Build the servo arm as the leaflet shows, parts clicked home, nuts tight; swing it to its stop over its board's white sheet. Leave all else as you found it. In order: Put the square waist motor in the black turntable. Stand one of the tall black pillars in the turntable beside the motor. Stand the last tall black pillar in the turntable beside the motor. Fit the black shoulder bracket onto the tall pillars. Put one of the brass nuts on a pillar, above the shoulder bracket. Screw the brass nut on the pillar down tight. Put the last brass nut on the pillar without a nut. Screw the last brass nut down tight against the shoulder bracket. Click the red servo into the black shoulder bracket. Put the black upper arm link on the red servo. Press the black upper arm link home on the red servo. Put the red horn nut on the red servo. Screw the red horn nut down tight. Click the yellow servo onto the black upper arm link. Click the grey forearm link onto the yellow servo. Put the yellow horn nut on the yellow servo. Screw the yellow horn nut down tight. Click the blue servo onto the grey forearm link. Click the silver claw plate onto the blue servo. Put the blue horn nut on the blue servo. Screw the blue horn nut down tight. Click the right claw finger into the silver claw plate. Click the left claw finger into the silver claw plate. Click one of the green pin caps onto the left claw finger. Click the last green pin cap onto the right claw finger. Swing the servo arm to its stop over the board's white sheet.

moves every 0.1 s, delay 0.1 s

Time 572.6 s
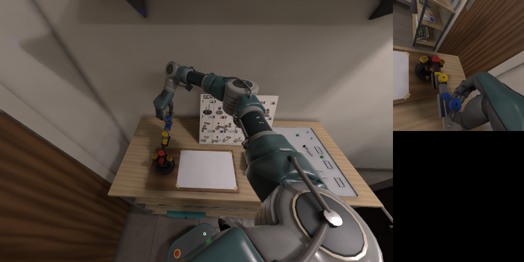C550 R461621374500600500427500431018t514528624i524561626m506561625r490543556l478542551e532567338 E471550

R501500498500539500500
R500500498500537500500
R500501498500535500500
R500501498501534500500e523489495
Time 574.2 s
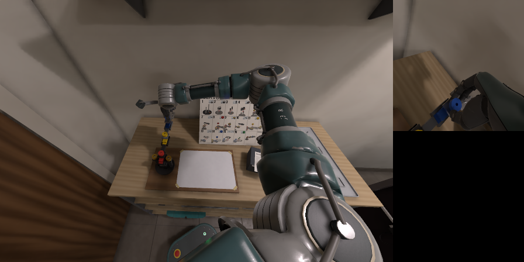C550 R461621375499600500478500598018t514529624i525562626m506562625r490543556l478542551e549555337 E471550

R500500497500551499500
R499500497500553498500e451508502
R499500498500553498500
R499500497500554499500e452510496
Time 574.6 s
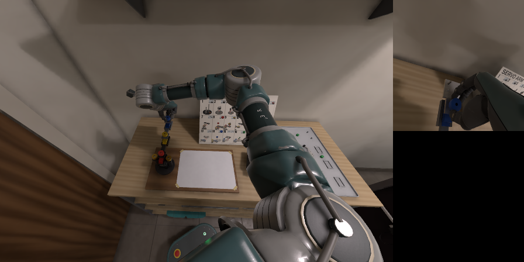C550 R461621374499600500551500586018t514529624i525562626m506562625r490543556l478542551e532557338 E471550

R500500497500550499500e456502494
R500500497500531499500
R500500497500511499500
R500500497
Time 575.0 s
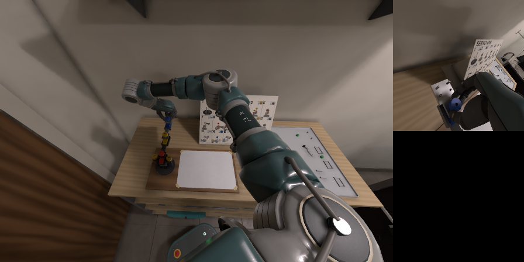C550 R462621374499600501590500544018t514529624i525562626m506562625r490543556l478542551e516559336 E471550

hold
Rt503512497i498491497m500496498
R499499498t501504499i499497499m500499499e498496500
R500498498500497499500t500499500i500501500m500501500
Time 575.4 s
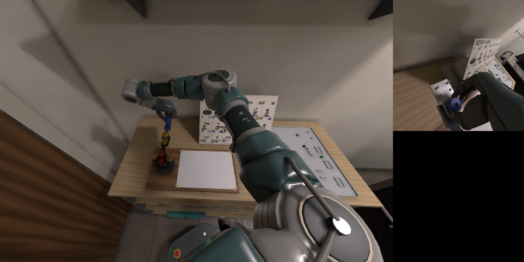C550 R461621374500600500590500544019t515529624i525562626m506562625r490543556l478542551e515559336 E471550

R500498498500490499500t500498500i500501500m500501500
R500497498500481500500t500498500i500501500m500502500e511487502
R501497499500467500500t500497500i500501500m500503500
R500497498500455500500t500495500i499506499m500506500r500499501l500499501
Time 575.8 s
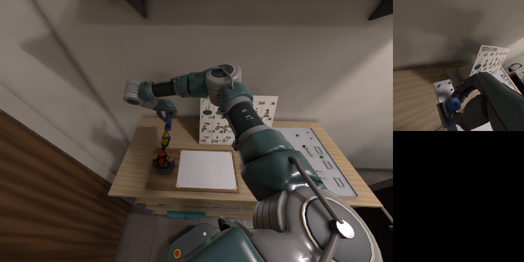C550 R461621374500600500578500562023t515526624i525565626m506564625r490543556l478542551e518555337 E471550

R500499498499449500500t500497500i499507499r500498504l500500503
R500499499500448500500t500499500i499505499r500499504l500499504
R501499499500449501500t500501500i500501500r500499507l501498506
R500499498500449501500e546496495
